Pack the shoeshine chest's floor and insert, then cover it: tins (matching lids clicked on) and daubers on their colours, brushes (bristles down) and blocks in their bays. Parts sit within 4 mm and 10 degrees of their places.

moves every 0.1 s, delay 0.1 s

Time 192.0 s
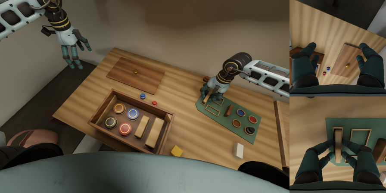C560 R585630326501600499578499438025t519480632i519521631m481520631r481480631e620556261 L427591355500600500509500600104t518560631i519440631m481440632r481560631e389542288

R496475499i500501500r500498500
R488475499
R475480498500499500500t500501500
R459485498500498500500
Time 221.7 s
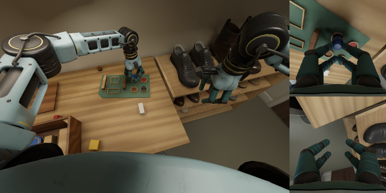C560 R558590303500600500509500600038t518473631i519527631m481527631r481474631e619553263 L487626353508599486587500550015t519515630i519484631m481493628r481506628e427554310

L499509499
L500508499
L499506499
L499503499
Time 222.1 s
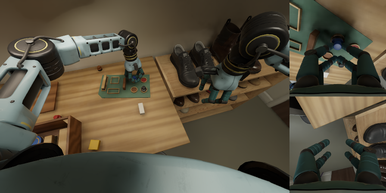C560 R558590303500600500509500600038t518473631i519527631m481527631r481474631e619553262 L487629353509598485586500550015t519515630i519484631m481493628r481506628e428555310

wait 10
L499499499t500496499i500507497m500502499r500498499
Lt500499500i500499500m500501500r500501500
Lt500502500i500498500m500498500r500502500
L499498499t500504500i500496500m500495500r500504500
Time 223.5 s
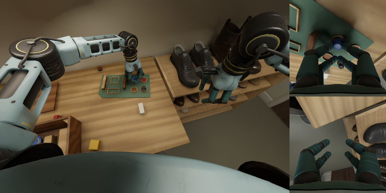C560 R558590303500600500509500600038t518473631i519527631m481527631r481473631e619553262 L486630353509598485586500550016t519515630i519483631m481493628r481507628e428555310

L499494499t500507500i500495500m500490501r500509501
L499488499m500489502r500511502
L499481499t500503501i500498500m500491503r500510503
L498476499500498500500m500494502r500507502
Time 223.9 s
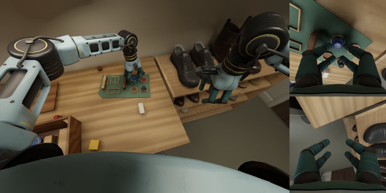C560 R558590303500600500509500600038t518473631i519527631m481527631r481474631e619553262 L486628353509598485586500550028t519522631i519478631m481484629r481516629e427554310

L493477501500493501500m500496501
L486481503499487502500
L476486507499478504500
Re500500501 L468489510499470505500e485489496
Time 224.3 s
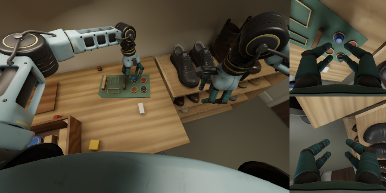C560 R558590303500600500509500600038t518473631i519527631m481527631r481474631e619553262 L483620354509599486581501559028t519522631i519478631m481479631r481521631e424550309

L461492513500460506500
L457494515500452507500
L456496515500446508500
L457498514500444508500
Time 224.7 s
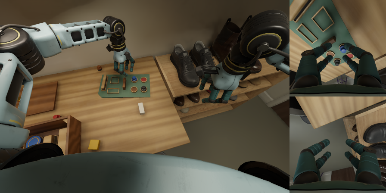C560 R558589303500600500509500600038t518473631i519527631m481527631r481473631e619552262 L472617359508599489550505586028t519522631i519478631m481479631r481521631e418547308

L459499514501444507500
L460499513502444506500
L460500513502444505500
L460500513502443504500
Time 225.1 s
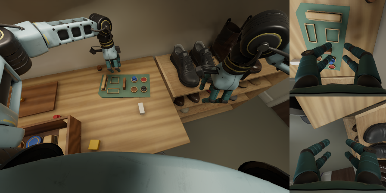C560 R558589303500600500509500600038t518473631i519527631m481527631r481474631e620552262 L456617365505600495476506597028t519522631i519478631m481479631r481521631e411545304

L459501514502443503500
L458501514503444503500e491496495
L458502514503448502500
L459504514503452501500
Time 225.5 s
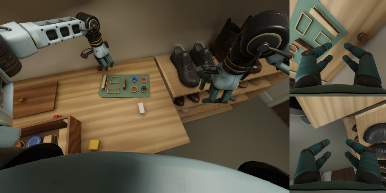C560 R558590303500600500509500600038t518473631i519527631m481527631r481474631e620552262 L442618370503600501420502560028t519522631i519478631m481479631r481521631e407544302

L463507512502460501500
L468509510502468500500
L477511508502477500500
L485514505502484500500
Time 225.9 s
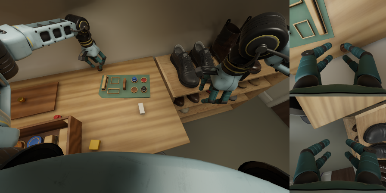C560 R558590303500600500509500600038t518473631i519527631m481527631r481474631e620552262 L430620374501600504402500521028t519522631i519478631m481479631r481521631e406546302

L493515502
L497513500
hold
L500503498
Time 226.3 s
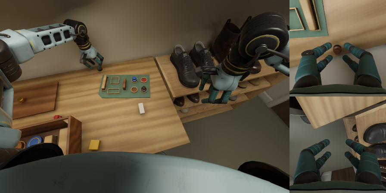C560 R558590303500600500509500600038t518473631i519527631m481527631r481473631e620552262 L426626376501600505400500507028t519522631i519478631m481479631r481521631e406549302

hold
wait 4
L501499499
hold
hold
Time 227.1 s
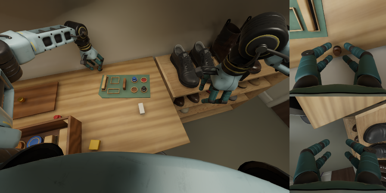C560 R558590303500600500509500600038t518473631i519527631m481527631r481474631e620552262 L426626376501600505400500507028t519522631i519478631m481479631r481521631e406549302

hold
L501501499500499500500t500501500i500499500m500498501r500502501
L502504499
L502508499m500498500r500502500
L501510499
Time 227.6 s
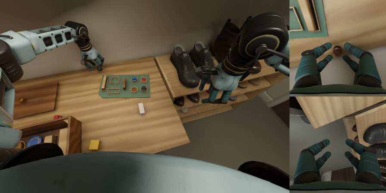C560 R558590303500600500509500600038t518473631i519527631m481527631r481474631e620552262 L427627376501600505400500506029t519523631i519477631m481478631r481522631e406549302

L500510499
L500509499
hold
hold
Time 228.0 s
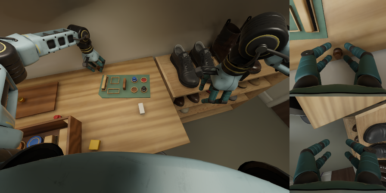C560 R558590303500600500509500600038t518473631i519527631m481527631r481474631e620552262 L427631376501600505400500506030t519523631i519477631m481477631r481523631e407552303

L500500499
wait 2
L500500499t500494500i500505500m500505500r500496500
hold
Lt500494500i500505500r500496500
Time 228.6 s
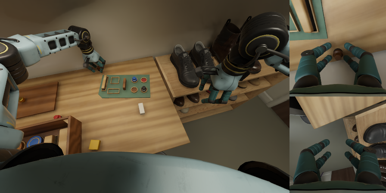C560 R558590303500600500509500600038t518473631i519527631m481527631r481474631e620552262 L427631376501600505400500506028t519522631i519478631m481477631r481523631e408552303

Lt500495500i500505500m500505500r500496500
Li500505500m500505500r500496500
Lr500496500
L500495498t500497499i500503499m500502499r500498499
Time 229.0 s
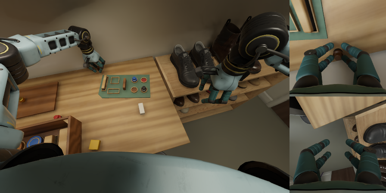C560 R558590303500600500509500600038t518473631i519527631m481527631r481474631e620552262 L427631376501600505400500506015t519515632i519484631m481483631r481518631e408552303

L500489498t500500499i500501500m500502500r500496500
L500480498m500503500
L502473498t500501500r500496500
L506471495500501500500r500496500
